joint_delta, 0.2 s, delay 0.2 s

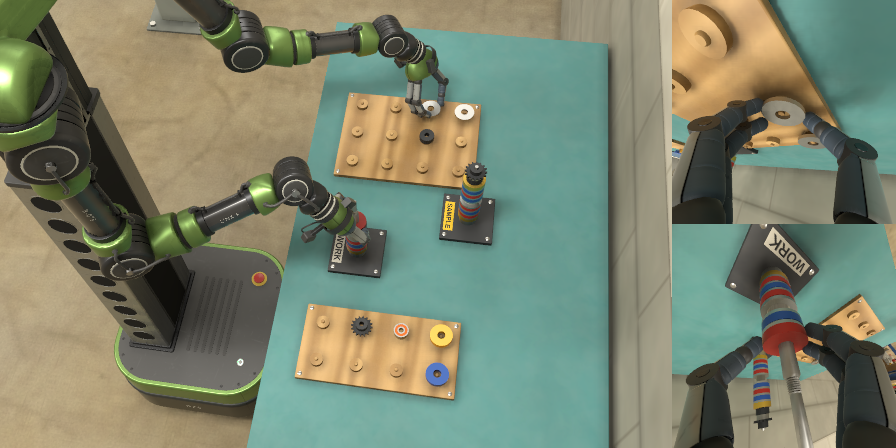R joints -28 -4 108 -27 -72 -94, 499 -16 135, 26 40 -88, -70 70 12, 42, tips 0 -30 144, 12 30 146, -12 28 146. L joints 25 17 62 9 -38 -148, 623 394 21, 30 -38 -88, 64 76 -12, 40, tips 0 29 146, 12 -30 148, -12 -25 146. Torso joints 764. Base. Camera 672 -815 1604, -13 47 -87, 99 16 -6

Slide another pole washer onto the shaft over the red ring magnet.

R562417571532537447523t500489501i500510501m500515500 L500498504500495501479t500481494i500520494m500512497 B500500500
